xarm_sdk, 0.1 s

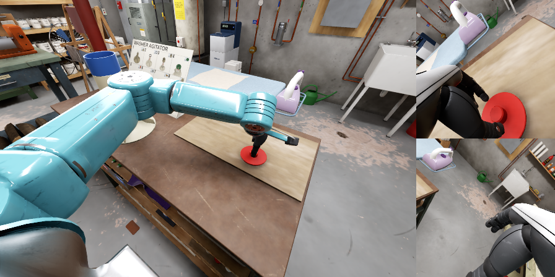R 397 -368 421, 0 0 -100, 100 0 0, 96, tips 15 -12 123, 21 106 124, 4 106 125. L 579 114 53, 0 0 -100, -99 -17 0, 27, tips 15 -18 124, 15 -77 125, 6 -44 74. Base. Head 33 42. Camera 181 46 428, 62 41 -67, 55 -84 0
right.set_servo_cartesian([397.3, -368.1, 421.0, 179.9, 0.0, 90.1])
right.set_gripper_position(850)
right.move_thumb(15.0, -12.0, 123.1)
right.move_index(21.2, 105.6, 124.3)
right.move_middle(4.1, 106.3, 125.3)
left.set_servo_cartesian([579.1, 113.8, 52.7, 179.8, 0.0, -80.2])
left.set_gripper_position(242)
left.move_thumb(15.3, -17.7, 124.2)
left.move_index(15.2, -76.6, 125.3)
left.move_middle(6.3, -43.5, 74.3)
base.move(0.0, 0.0, 0.0)
head.move(33.0, 42.0)

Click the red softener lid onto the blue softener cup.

right.set_servo_cartesian([397.4, -368.0, 420.9, 180.0, 0.0, 90.1])
left.set_servo_cartesian([578.9, 114.3, 37.4, 179.8, 0.0, -80.2])
left.set_gripper_position(244)
left.move_thumb(15.3, -17.7, 124.3)
left.move_index(15.2, -76.7, 125.3)
left.move_middle(6.2, -43.6, 74.3)
head.move(32.9, 41.9)
